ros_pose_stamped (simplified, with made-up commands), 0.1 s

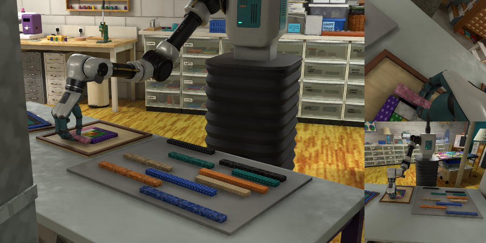R 562 -418 871, -21 7 -97, 94 -25 -23, 18, tips 15 30 124, 24 63 126, 7 64 125, -10 42 58, -22 41 52. Base. Camera 1695 511 1316, -87 -42 -27, -43 90 0
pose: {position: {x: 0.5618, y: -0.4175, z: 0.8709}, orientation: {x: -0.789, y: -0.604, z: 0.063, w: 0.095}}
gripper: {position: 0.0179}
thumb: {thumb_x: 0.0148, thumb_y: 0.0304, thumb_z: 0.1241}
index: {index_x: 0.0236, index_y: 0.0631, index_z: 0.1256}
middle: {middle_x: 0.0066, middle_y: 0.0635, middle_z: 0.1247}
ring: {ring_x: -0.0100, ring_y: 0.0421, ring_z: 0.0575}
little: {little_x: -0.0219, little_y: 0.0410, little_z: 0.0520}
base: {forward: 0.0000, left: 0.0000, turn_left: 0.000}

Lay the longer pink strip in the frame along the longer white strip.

pose: {position: {x: 0.5570, y: -0.4167, z: 0.8688}, orientation: {x: -0.790, y: -0.602, z: 0.067, w: 0.097}}
gripper: {position: 0.0030}
thumb: {thumb_x: 0.0155, thumb_y: 0.0382, thumb_z: 0.1223}
index: {index_x: 0.0234, index_y: 0.0597, index_z: 0.1245}
middle: {middle_x: 0.0063, middle_y: 0.0612, middle_z: 0.1240}
ring: {ring_x: -0.0105, ring_y: 0.0415, ring_z: 0.0581}
little: {little_x: -0.0216, little_y: 0.0410, little_z: 0.0518}
base: {forward: -0.0003, left: 0.0000, turn_left: 0.000}
